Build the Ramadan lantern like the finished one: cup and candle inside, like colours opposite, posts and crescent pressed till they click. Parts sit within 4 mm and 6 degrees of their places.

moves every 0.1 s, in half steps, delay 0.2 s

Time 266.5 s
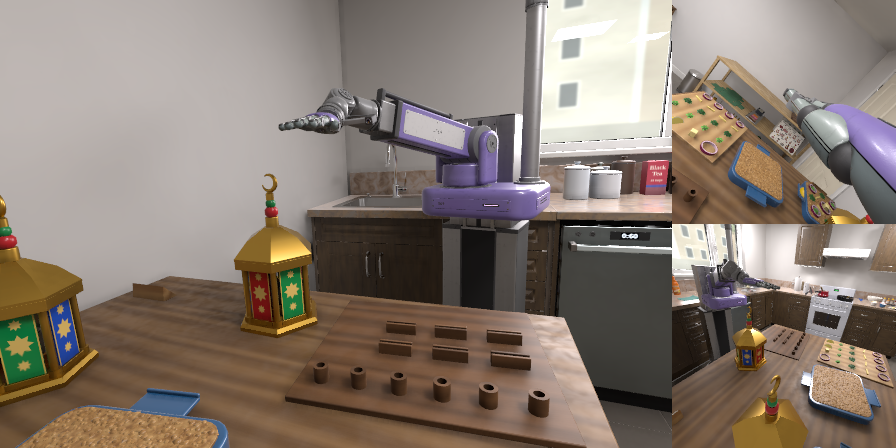C510 R492501430487588455475453415027t555604575i527641592m505651596r483642593l460621580e522475491

hold
hold
hold
hold
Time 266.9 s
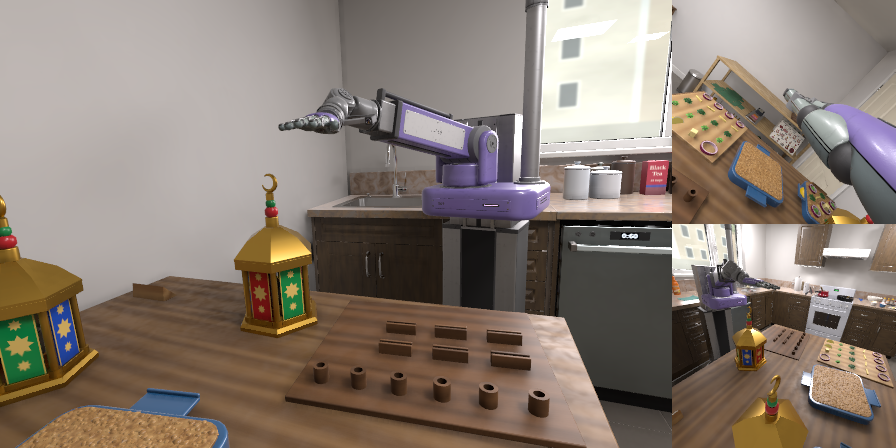C510 R492501430487588455475453415027t555604575i527641592m505651596r483642593l460621580e522475491

done
